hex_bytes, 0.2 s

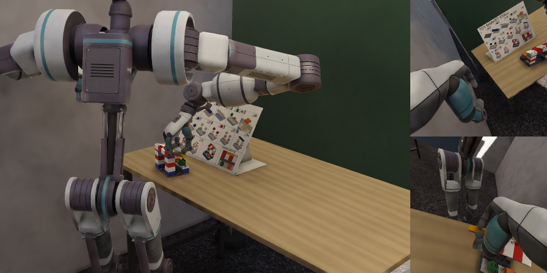R -100 711 1882, 13 99 -10, -87 6 -49, 1, tips 24 42 133, 27 72 135, 9 54 82. L -509 584 2219, 4 99 -12, -83 -3 -55, 23, tips 24 -28 133, 25 -88 135, 8 -55 93. Base. Camera 826, 0 32 95, 100 0 0

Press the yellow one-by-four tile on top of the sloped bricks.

6368326D78017EE820FFF8008198008007F37FA800800800800800800800800800CDA800800800800800800800800800800800800
